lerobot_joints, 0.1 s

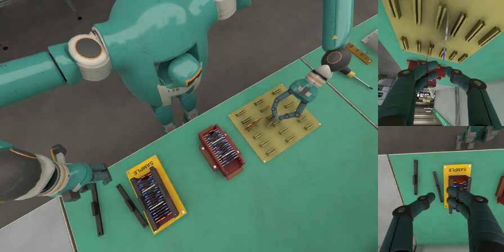R joints 80 104 -53 117 112 -98 -54, 342 -389 236, 0 0 -100, 0 100 0, 21, tips 0 -20 145, 12 18 147, -12 18 147. L joints 97 90 -106 106 -36 44 19, 440 258 105, 12 -64 -76, 97 24 -5, 12, tips 0 15 145, 12 -14 147, -12 -14 147. Torso joints 481. Base. Camera 500 -175 713, -32 17 -93, 53 85 -3
{"right_j1.pos": 79.7, "right_j2.pos": 103.8, "right_j3.pos": -52.7, "right_j4.pos": 116.6, "right_j5.pos": 112.0, "right_j6.pos": -97.6, "right_j7.pos": -53.5, "right_grip.pos": 17, "right_thumb_x.pos": 0.0, "right_thumb_y.pos": -20.0, "right_thumb_z.pos": 145.4, "right_index_x.pos": 11.5, "right_index_y.pos": 18.4, "right_index_z.pos": 146.7, "right_middle_x.pos": -11.5, "right_middle_y.pos": 18.4, "right_middle_z.pos": 146.7, "left_j1.pos": 97.2, "left_j2.pos": 90.4, "left_j3.pos": -105.9, "left_j4.pos": 106.1, "left_j5.pos": -35.8, "left_j6.pos": 44.3, "left_j7.pos": 19.1, "left_grip.pos": 9, "left_thumb_x.pos": 0.0, "left_thumb_y.pos": 15.1, "left_thumb_z.pos": 145.2, "left_index_x.pos": 11.5, "left_index_y.pos": -13.5, "left_index_z.pos": 147.0, "left_middle_x.pos": -11.5, "left_middle_y.pos": -14.0, "left_middle_z.pos": 146.5, "t1.pos": 481.0, "forward.pos": 0.0, "left.pos": 0.0, "turn_left.pos": 0.0}

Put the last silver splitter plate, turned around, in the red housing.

{"right_j1.pos": 79.7, "right_j2.pos": 103.8, "right_j3.pos": -52.7, "right_j4.pos": 116.5, "right_j5.pos": 112.0, "right_j6.pos": -97.6, "right_j7.pos": -53.5, "right_grip.pos": 17, "right_thumb_x.pos": 0.0, "right_thumb_y.pos": -19.9, "right_thumb_z.pos": 145.0, "right_index_x.pos": 11.5, "right_index_y.pos": 19.0, "right_index_z.pos": 146.2, "right_middle_x.pos": -11.5, "right_middle_y.pos": 19.0, "right_middle_z.pos": 146.2, "left_j1.pos": 96.4, "left_j2.pos": 89.8, "left_j3.pos": -105.8, "left_j4.pos": 105.6, "left_j5.pos": -35.6, "left_j6.pos": 43.8, "left_j7.pos": 18.4, "left_grip.pos": 10, "left_thumb_x.pos": 0.0, "left_thumb_y.pos": 14.5, "left_thumb_z.pos": 145.3, "left_index_x.pos": 11.5, "left_index_y.pos": -13.7, "left_index_z.pos": 147.0, "left_middle_x.pos": -11.5, "left_middle_y.pos": -14.3, "left_middle_z.pos": 146.7, "t1.pos": 481.0, "forward.pos": -0.1, "left.pos": 0.0, "turn_left.pos": 0.0}
